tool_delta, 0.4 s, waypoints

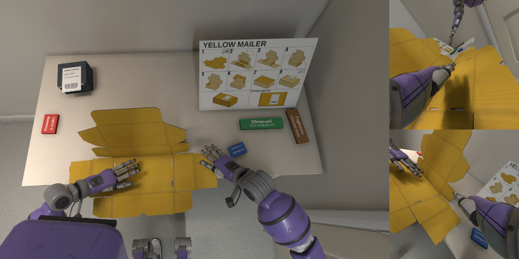R 94 826 108, -10 98 -14, -49 8 87, 28, tips 56 104 74, 26 142 99, 5 152 103, -17 144 99. L -277 917 92, 26 96 11, -81 28 -51, 22, tips 56 -104 74, 27 -143 97, -1 -138 116, -18 -143 99. Base. Camera 1721, 1 95 32, 100 -1 0

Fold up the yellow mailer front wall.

R503497485500500500501t499500500i500502497m500502499r500501499 L500500501499500500508t500500500i500500500m505484486r500499499 B500500500
